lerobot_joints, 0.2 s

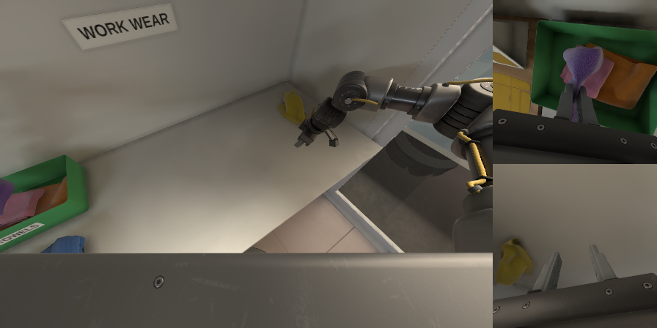R joints 89 37 -99 99 -65 -16 95, 596 -232 146, 32 12 -94, -79 59 -20, 46. L joints 127 81 -132 52 -78 -11 -93, 337 869 231, 0 36 -93, 48 -82 -31, 8. Torso joints 764. Base. Head 0 56. Camera 121 1 667, 56 0 -83, 0 -100 0
{"right_j1.pos": 88.6, "right_j2.pos": 37.2, "right_j3.pos": -99.1, "right_j4.pos": 99.5, "right_j5.pos": -65.0, "right_j6.pos": -15.9, "right_j7.pos": 94.6, "right_grip.pos": 42, "left_j1.pos": 127.2, "left_j2.pos": 81.3, "left_j3.pos": -132.0, "left_j4.pos": 51.8, "left_j5.pos": -78.0, "left_j6.pos": -10.5, "left_j7.pos": -93.1, "left_grip.pos": 8, "t1.pos": 763.7, "forward.pos": 0.0, "left.pos": 0.0, "turn_left.pos": 0.0, "pan.pos": -0.1, "tilt.pos": 56.0}

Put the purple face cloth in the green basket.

{"right_j1.pos": 88.7, "right_j2.pos": 37.2, "right_j3.pos": -99.1, "right_j4.pos": 99.4, "right_j5.pos": -65.0, "right_j6.pos": -15.9, "right_j7.pos": 94.6, "right_grip.pos": 42, "left_j1.pos": 119.6, "left_j2.pos": 80.9, "left_j3.pos": -127.8, "left_j4.pos": 52.7, "left_j5.pos": -76.7, "left_j6.pos": -11.9, "left_j7.pos": -91.4, "left_grip.pos": 4, "t1.pos": 763.2, "forward.pos": 0.0, "left.pos": 0.0, "turn_left.pos": 0.0, "pan.pos": 0.0, "tilt.pos": 55.9}
